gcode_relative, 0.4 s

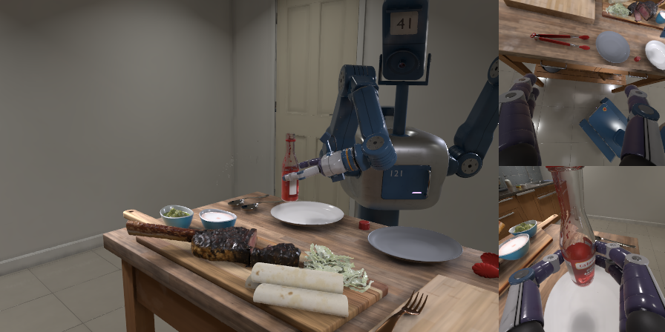R 441 -408 128, -37 -87 -33, -92 39 1, 38, tips 0 -31 145, 12 24 146, -12 24 146. L 579 197 248, 39 -53 -75, -69 -71 14, 126, tips 0 75 145, 12 -74 147, -12 -74 147. Camera 1523 -513 384, -98 -1 -21, -1 100 0

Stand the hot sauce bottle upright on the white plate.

T1 G91 G1 X-4.8 Y24.9 Z-30.8 A-0.4 B-1.8 C-5.4 S23.4
